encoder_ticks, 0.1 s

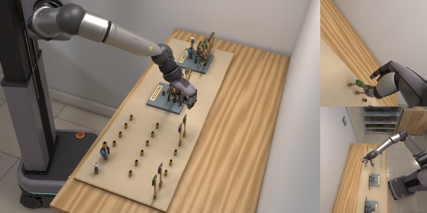R joints 141 47 14 89 -90 -37 56, 571 -375 156, -3 -6 -100, 92 -38 0, 10, tips 13 23 104, 13 56 105, 5 37 62, -9 33 55. Torso joints 767. Base. Camera 447 -1345 1015, 3 74 -67, 100 1 6
3656,2585,2203,3063,1024,1625,2687,10,13,23,104,13,56,105,5,37,62,-9,33,55,767,0,0,2048

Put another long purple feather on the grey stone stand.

3629,2672,2196,3011,1053,1681,2583,10,13,23,104,12,56,105,5,37,62,-9,33,55,767,0,0,2048
